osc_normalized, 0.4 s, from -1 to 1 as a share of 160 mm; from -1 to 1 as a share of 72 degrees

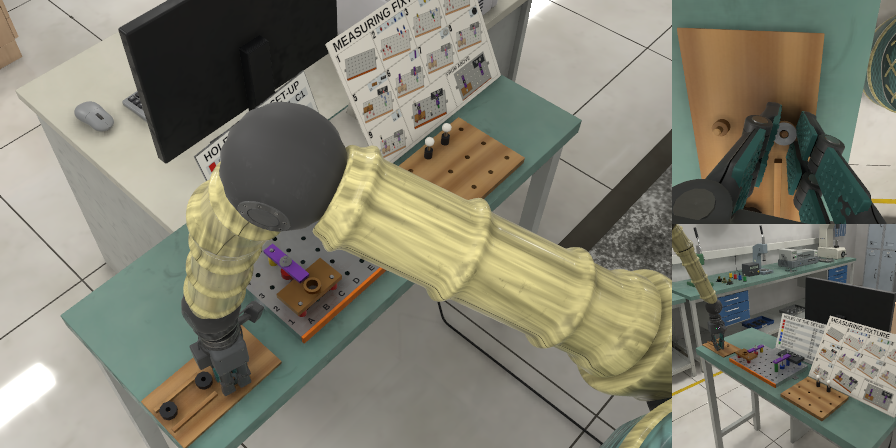R 712 -175 34, 0 1 -100, -83 56 0, 18. Camera 274 266 1212, 28 -54 -79, -91 -42 -3

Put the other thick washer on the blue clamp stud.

[-0.007, -0.048, 0.128, 0.000, 0.000, 0.007, 1.00]
